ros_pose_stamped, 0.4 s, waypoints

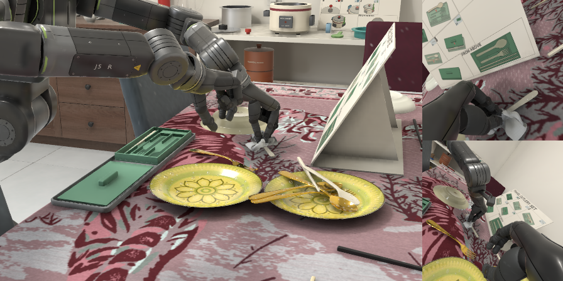R 460 -255 887, 21 27 -94, 58 74 34, 25, tips 15 27 124, 24 67 125, 6 67 125, -10 40 66, -22 39 60. L 562 -17 771, 0 0 -100, -98 -18 0, 0, tips 17 -39 126, 25 -50 125, 6 -46 125, -10 -43 56, -22 -42 51. Base. Camera 479 -1302 1197, -3 95 -32, 100 3 -1
right_pose: {position: {x: 0.4602, y: -0.2546, z: 0.8874}, orientation: {x: 0.320, y: 0.931, z: 0.165, w: 0.057}}
right_gripper: {position: 0.0248}
right_thumb: {thumb_x: 0.0147, thumb_y: 0.0270, thumb_z: 0.1241}
right_index: {index_x: 0.0236, index_y: 0.0667, index_z: 0.1252}
right_middle: {middle_x: 0.0063, middle_y: 0.0668, middle_z: 0.1253}
right_ring: {ring_x: -0.0103, ring_y: 0.0404, ring_z: 0.0664}
right_little: {little_x: -0.0217, little_y: 0.0388, little_z: 0.0596}
left_pose: {position: {x: 0.5617, y: -0.0168, z: 0.7707}, orientation: {x: -0.769, y: 0.639, z: 0.001, w: 0.001}}
left_gripper: {position: 0.0000}
left_thumb: {thumb_x: 0.0175, thumb_y: -0.0386, thumb_z: 0.1258}
left_index: {index_x: 0.0249, index_y: -0.0496, index_z: 0.1255}
left_middle: {middle_x: 0.0062, middle_y: -0.0459, middle_z: 0.1249}
left_ring: {ring_x: -0.0104, ring_y: -0.0429, ring_z: 0.0561}
left_little: {little_x: -0.0219, little_y: -0.0417, little_z: 0.0510}
base: {forward: 0.0000, left: 0.0000, turn_left: 0.000}

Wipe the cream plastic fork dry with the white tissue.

right_pose: {position: {x: 0.4601, y: -0.2542, z: 0.8875}, orientation: {x: 0.319, y: 0.931, z: 0.165, w: 0.057}}
right_thumb: {thumb_x: 0.0147, thumb_y: 0.0276, thumb_z: 0.1242}
right_index: {index_x: 0.0236, index_y: 0.0667, index_z: 0.1253}
right_middle: {middle_x: 0.0063, middle_y: 0.0672, middle_z: 0.1251}
right_ring: {ring_x: -0.0103, ring_y: 0.0406, ring_z: 0.0666}
right_little: {little_x: -0.0214, little_y: 0.0388, little_z: 0.0595}
left_pose: {position: {x: 0.5682, y: -0.0514, z: 0.7682}, orientation: {x: -0.769, y: 0.640, z: 0.000, w: 0.002}}
left_thumb: {thumb_x: 0.0163, thumb_y: -0.0518, thumb_z: 0.1217}
left_index: {index_x: 0.0224, index_y: -0.0423, index_z: 0.1233}
left_middle: {middle_x: 0.0058, middle_y: -0.0427, middle_z: 0.1230}
left_ring: {ring_x: -0.0105, ring_y: -0.0430, ring_z: 0.0558}
left_little: {little_x: -0.0213, little_y: -0.0410, little_z: 0.0512}
base: {forward: 0.0000, left: -0.0001, turn_left: 0.000}
